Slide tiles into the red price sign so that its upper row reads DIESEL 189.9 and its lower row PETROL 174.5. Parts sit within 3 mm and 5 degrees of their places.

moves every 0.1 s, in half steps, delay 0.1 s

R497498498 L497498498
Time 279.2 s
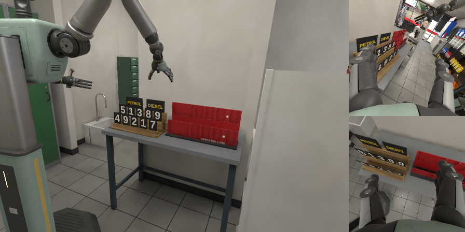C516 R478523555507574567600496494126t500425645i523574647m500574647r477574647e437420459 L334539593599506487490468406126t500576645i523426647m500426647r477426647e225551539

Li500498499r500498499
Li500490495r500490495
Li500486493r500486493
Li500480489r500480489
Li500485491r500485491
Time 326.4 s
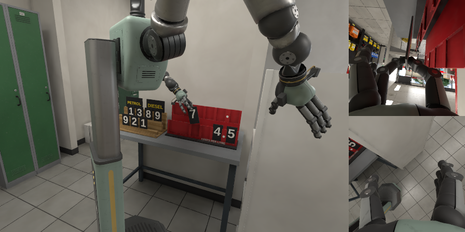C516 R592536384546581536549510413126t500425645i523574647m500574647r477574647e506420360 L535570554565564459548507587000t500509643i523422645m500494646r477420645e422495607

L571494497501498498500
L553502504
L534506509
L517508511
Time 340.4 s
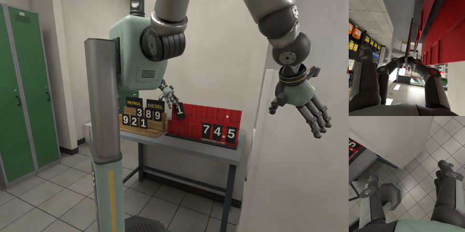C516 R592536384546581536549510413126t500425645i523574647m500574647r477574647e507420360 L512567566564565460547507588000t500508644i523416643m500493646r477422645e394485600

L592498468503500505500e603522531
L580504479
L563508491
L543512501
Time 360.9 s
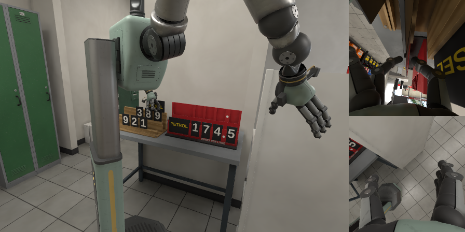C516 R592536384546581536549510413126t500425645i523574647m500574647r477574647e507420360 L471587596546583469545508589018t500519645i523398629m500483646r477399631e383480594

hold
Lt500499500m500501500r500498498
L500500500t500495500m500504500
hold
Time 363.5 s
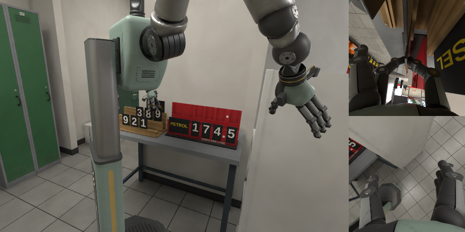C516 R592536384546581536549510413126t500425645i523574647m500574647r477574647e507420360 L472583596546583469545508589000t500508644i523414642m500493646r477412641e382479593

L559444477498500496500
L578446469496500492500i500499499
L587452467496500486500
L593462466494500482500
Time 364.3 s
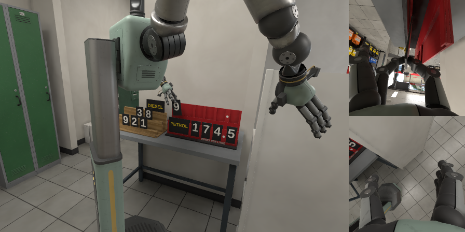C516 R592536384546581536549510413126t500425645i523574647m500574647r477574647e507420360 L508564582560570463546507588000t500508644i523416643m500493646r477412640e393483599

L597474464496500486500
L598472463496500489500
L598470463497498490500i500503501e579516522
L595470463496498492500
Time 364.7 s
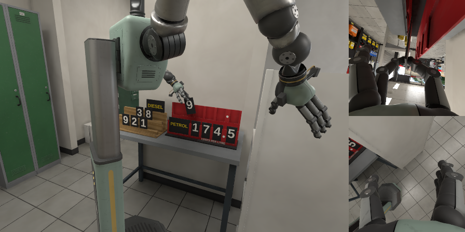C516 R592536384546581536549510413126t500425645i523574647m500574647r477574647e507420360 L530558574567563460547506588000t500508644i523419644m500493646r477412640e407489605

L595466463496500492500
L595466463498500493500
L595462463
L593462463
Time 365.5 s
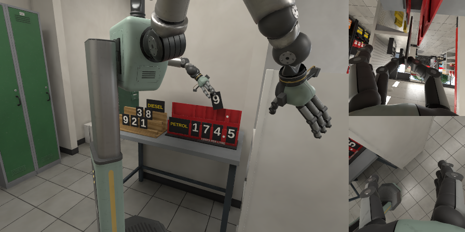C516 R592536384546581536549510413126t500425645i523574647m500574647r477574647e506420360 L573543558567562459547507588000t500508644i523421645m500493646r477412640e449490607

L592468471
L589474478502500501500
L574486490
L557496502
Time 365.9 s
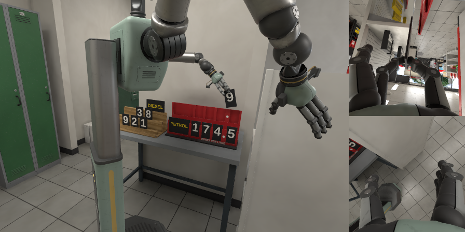C516 R592536383546581536549510413126t500425645i523574647m500574647r477574647e506420360 L594537552565565460547507588000t500508644i523421645m500493646r477412640e471486599

L535506510
L519510515
L504506511
hold
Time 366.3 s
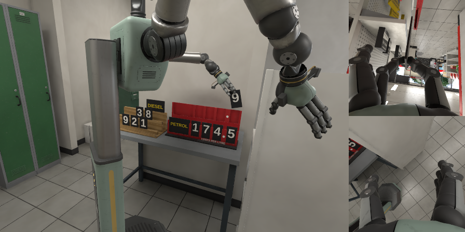C516 R592536384546581536549510413126t500425645i523574647m500574647r477574647e506420360 L602539554565565460547507588000t500508644i523421645m500493646r477412640e480486594

hold
hold
L497498500
hold
L499504504
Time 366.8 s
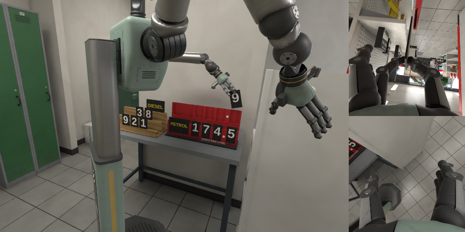C516 R592536383546581536549510413126t500425645i523574647m500574647r477574647e506420360 L602539554565565460547507588000t500508644i523421645m500493646r477412640e480486594

L501516508500500497500
L503520512
L502518517
L498510516502500504500
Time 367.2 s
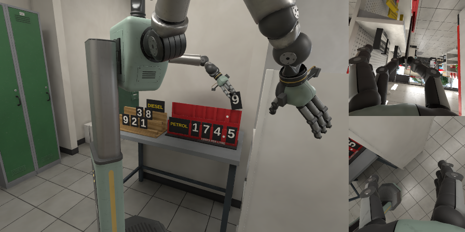C516 R592536383546581536549510413126t500425645i523574647m500574647r477574647e506420360 L603542556566564460547506588000t500508644i523421645m500493646r477412640e480488594

L490504510506500512500
L496498502510500520500
L513498493512500527500
L523504487511500529500
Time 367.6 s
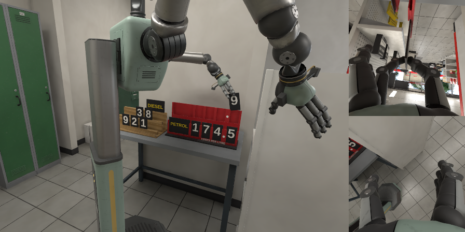C516 R592536384546581536549510413126t500425645i523574647m500574647r477574647e506420360 L603544558558573463546507588000t500508644i523421645m500493646r477412640e484485591

L523516487510500523500
L516534490507500513500
L508554493
L501570496
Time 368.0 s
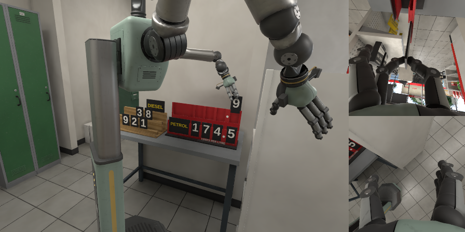C516 R592537383546581536549511413126t500425645i523574647m500574647r477574647e506420360 L608550555547582468546509589000t500508644i523421645m500493646r477412640e498480578

L497570500
L497558500
L498540499
L497520498
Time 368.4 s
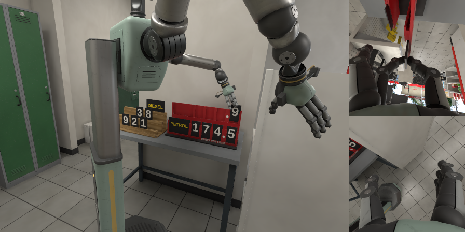C516 R592536384546581536549510413126t500425645i523574647m500574647r477574647e506420360 L609564555547582468545509589000t500508644i523421645m500493646r477412640e500488575

hold
hold
L497498500500500500500
hold
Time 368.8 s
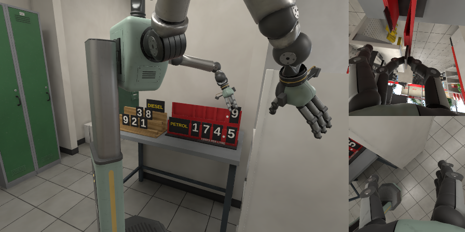C516 R592536383546581536549510413126t500425645i523574647m500574647r477574647e506420360 L608566555547582468545509589000t500508644i523421645m500493646r477412640e500490575

hold
Lt500489495m500518491
Lt500501500m500501500
Lm500499500
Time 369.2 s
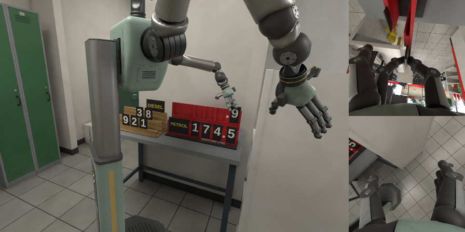C516 R592536383546581536549510413126t500425645i523574647m500574647r477574647e506420360 L608566555547582468545509589000t500508644i523421645m500492646r477412640e500490575

hold
Lt500500499m500500499
Lt500501500
L497498500t500505500i500498499m500496500r500499499
Lt500509500i500488494m500492500r500493495
Lt500509500i500486492r500489492
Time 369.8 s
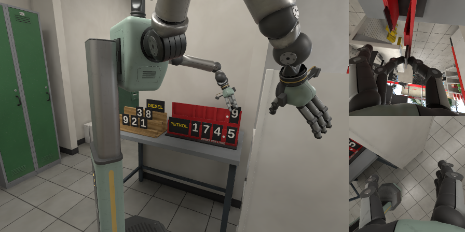C516 R592536383546581536549510413126t500425645i523574647m500574647r477574647e506420360 L609566554547582468545509589006t500512644i523420644m500489646r477411640e500490575

Lt500505500i500486492m500496500r500489491
Li500487491r500494495
Li500490492r500496497
L496492502
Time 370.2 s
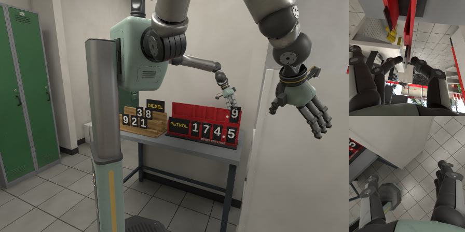C516 R592536383546581536549510413126t500425645i523574647m500574647r477574647e506420360 L609566554547582468545509589017t500518644i523402634m500483646r477403634e500490575

L494478501i500497497r500496496
L485466503i500497498r500497497
L469462506e476474530
L447470512i500496496
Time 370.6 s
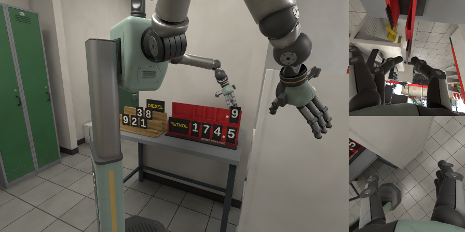C516 R592536383546581536549511413126t500425645i523574647m500574647r477574647e506420360 L607561555547582468545508589017t500518644i523400632m500483646r477399630e499488577

L425482517498500499500
L406496523495500493500
L395508524494500485500
L392514524492502478500
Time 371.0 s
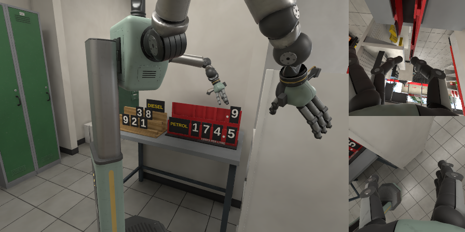C516 R592536383546581536549511414126t500425645i523574647m500574647r477574647e506420360 L591558559550580467545508589017t500518644i523397629m500483646r477398629e484486591

L391516521488502473500
L390516520485502473500
L393516520489502476500
L394518521492500481500e377510517
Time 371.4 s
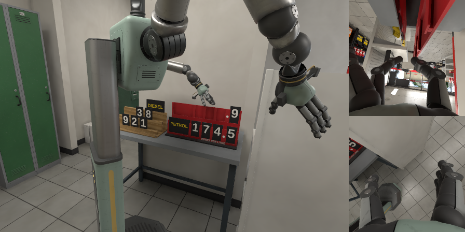C516 R592536384546581536549510413126t500425645i523574647m500574647r477574647e506420360 L567562564564566461547507588017t500518644i523397629m500483646r477398629e453495605

L395516519495500491500
L395516519
L397516521
L396516522
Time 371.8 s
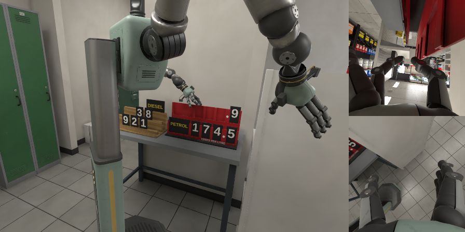C516 R592536384546581536549510413126t500425645i523574647m500574647r477574647e506420360 L545566569568561460547506588017t500518644i523397629m500483646r477398629e427495607

L393516523
L396516522
L397516521
L396516522502502501500
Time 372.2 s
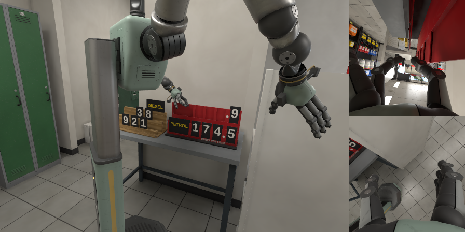C516 R592536384546581536549510413126t500425645i523574647m500574647r477574647e506420360 L522569574568561460547506588017t500518644i523397629m500483646r477398629e407491605

L397516524
L396516525
L396516522499500502500
L397516524
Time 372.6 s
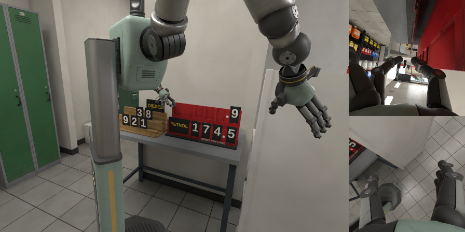C516 R592536384546581536549510413126t500425645i523574647m500574647r477574647e507420360 L499573579567562460548505588017t500518644i523397629m500483646r477398629e390484598

L396518525e448474466
L396518525e455474467
L399516525502500501500e459474468
L396518525
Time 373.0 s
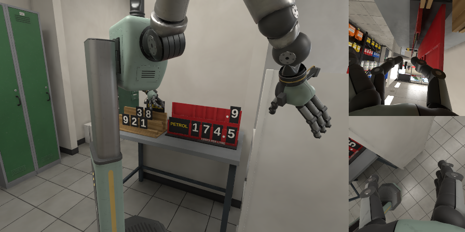C516 R592536384546581536549510413126t500425645i523574647m500574647r477574647e507420360 L477577585567562460547505588017t500518644i523397629m500483646r477398629e379477591

L396520525
L396520525500500503500
L399518525502500507500
L399516525506500512500
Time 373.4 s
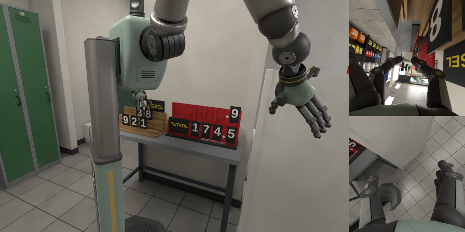C516 R592536384546581536549510413126t500425645i523574647m500574647r477574647e507420360 L454582591566564461547505588017t500518644i523397629m500483646r477398629e373472585

L399516525508500519500
L398516526510500526500e491472485
L402516524512502530500e494476488
L405518524512502527500
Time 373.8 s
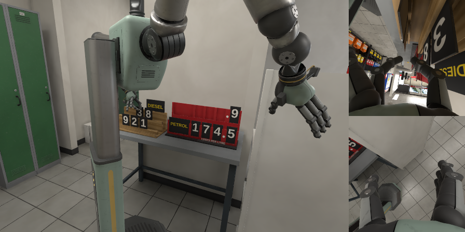C516 R592536384546581536549510413126t500425645i523574647m500574647r477574647e507420360 L431586597555576465546507588017t500518644i523397629m500483646r477398629e371466582

L405522524510500523500
L413526523506500515500
L431534520504500508500
L452538513
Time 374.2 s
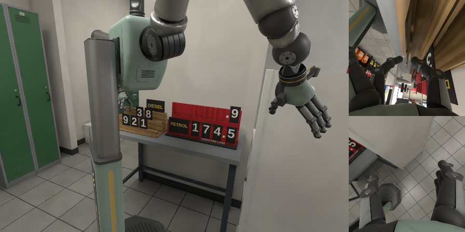C516 R592536384546581536549510413126t500425645i523574647m500574647r477574647e507420360 L412592602543585470546508589017t500518644i523397629m500483646r477398629e371463581

L471536508
L486530504
L494524501
L496516499
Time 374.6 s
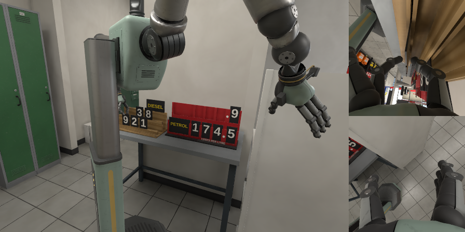C516 R592536384546581536549510413126t500425645i523574647m500574647r477574647e507420360 L406599604543585470546508589017t500518644i523397629m500483646r477398629e373468584

hold
hold
hold
hold
L501500498
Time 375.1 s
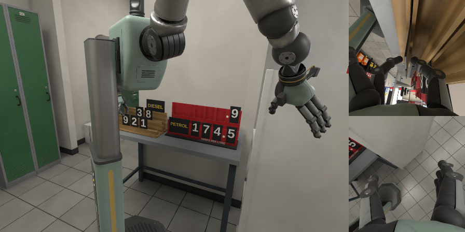C516 R592536384546581536549510413126t500425645i523574647m500574647r477574647e507420360 L406601604543586471545508589017t500518644i523397629m500483646r477398629e374469585

hold
L500500497
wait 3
L501500498t500498500m500503500
Lt500496500m500504500
hold
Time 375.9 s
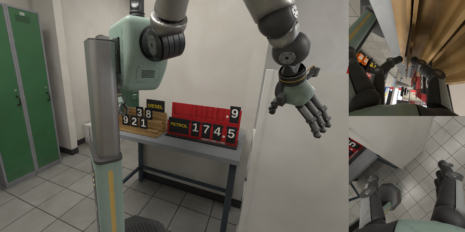C516 R592536384546581536549510413126t500425645i523574647m500574647r477574647e507420360 L406601604543586471545508589017t500518644i523397629m500484646r477398629e374469585

Lt500496500m500504500
Lt500496500m500504500
Lm500504500
Lt500496500m500504500
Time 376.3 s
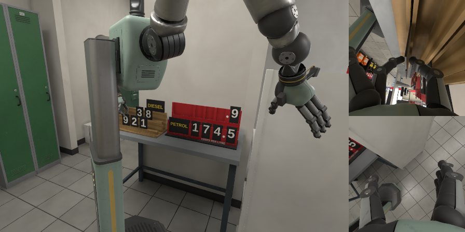C516 R592536384546581536549510413126t500425645i523574647m500574647r477574647e507420360 L406601604543586471545508589008t500514644i523397629m500488646r477398629e374469586

Lm500504500
Lt500496500m500504500
L500494497t500501500m500501499
L501484498t500492496i500503503m500514493r500502502
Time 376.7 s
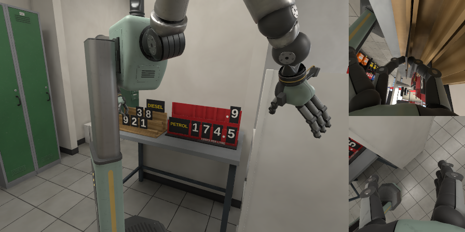C516 R592536384546581536549510413126t500425645i523574647m500574647r477574647e507420360 L406601604543586471545508589001t500511645i523397629m500491647r477398629e374469586

L500470500t500484492i500505504m500526485r500506505
L505452504t500478488i500506505m500532479
L512440507i500506505m500530480r500506505e486468476
L527444514498500499500i500506505m500531480r500506505
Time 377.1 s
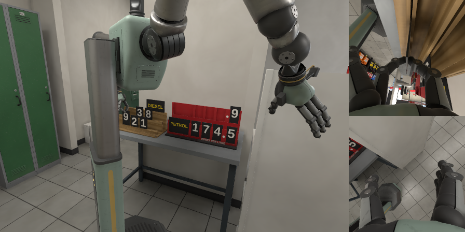C516 R592536384546581536549510413126t500425645i523574647m500574647r477574647e507420360 L407593605542586471545508589000t500509644i523402633m500494645r477403634e372465583

L541452519498500496500i500507505r500507505
L558462517496500492500i500507505r500507505
L577470509494500488500i500507504r500506504
L589472494491500483500i500507504r500506504
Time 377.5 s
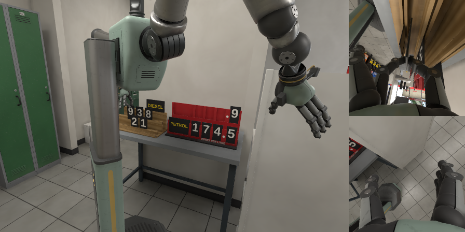C516 R592536384546581536549510413126t500425645i523574647m500574647r477574647e506420360 L417583608546583469546508589000t500509644i523410639m500494645r477410639e371461581

L596472479492500478500i500507504
L594472467490500477500i500507504
L592472461492500478500i500507503
L592472461494500482500e493520499
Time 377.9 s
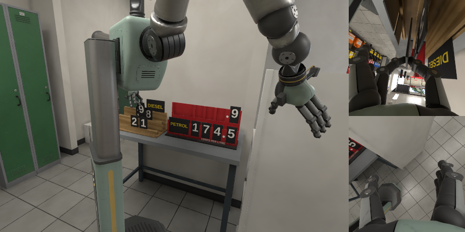C516 R592536384546581536549510413126t500425645i523574647m500574647r477574647e506420360 L439577603558573463547507588000t500509644i523418643m500494645r477415642e371464582

L594472462494500488500
L595472463496500492500
L595472463498500493500
L596470466
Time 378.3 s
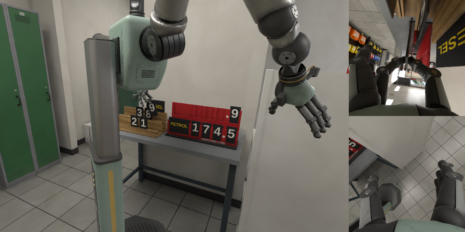C516 R592536384546581536549510413126t500425645i523574647m500574647r477574647e507420360 L460571595564566461548506588000t500509644i523422645m500494645r477415643e371468583

L596470466498500496500
L597470467498500493500
L596470469498498493500
L597468467498498493500
